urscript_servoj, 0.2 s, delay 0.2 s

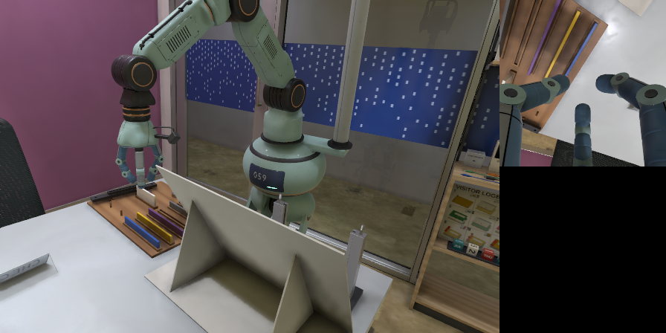R joints 11 35 86 1 52 -2, 536 -106 191, -1 0 -100, 99 -17 -1, 31, tips 0 -24 147, 21 12 147, -20 12 147. Torso joints 282. Base. Camera 994 461 491, -82 -47 -34, -52 85 7
servoj([0.1903, 0.6099, 1.5092, 0.0257, 0.9072, -0.0369])
rq_move(199)
set_thumb([0.000, -0.024, 0.147])
set_index([0.021, 0.012, 0.147])
set_middle([-0.020, 0.012, 0.147])
set_torso([0.282])
set_base([0.000, 0.000, 0.0000])

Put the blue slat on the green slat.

servoj([0.1844, 0.7573, 1.5331, 0.0206, 0.7309, -0.0164])
set_middle([-0.021, 0.012, 0.146])
